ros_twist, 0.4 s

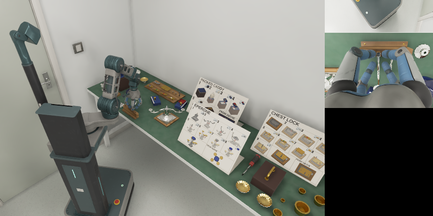R 398 -229 871, -10 7 -99, 98 16 -9, 30, tips 0 -25 157, 24 0 157, 0 25 157, -25 0 157. Base. Camera -1013 -677 2001, 78 12 -62, 15 -99 0

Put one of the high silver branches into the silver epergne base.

twist: {linear: {x: -0.002, y: -0.002, z: -0.032}, angular: {x: 0.00, y: 0.00, z: 0.00}}
gripper: {position: 0.031}
thumb: {thumb_x: 0.000, thumb_y: 0.000, thumb_z: 0.000}
index: {index_x: 0.000, index_y: 0.000, index_z: 0.000}
middle: {middle_x: 0.000, middle_y: 0.000, middle_z: 0.000}
ring: {ring_x: 0.000, ring_y: 0.000, ring_z: 0.000}
cmd_vel: {linear: {x: 0.000, y: 0.000}, angular: {z: 0.000}}
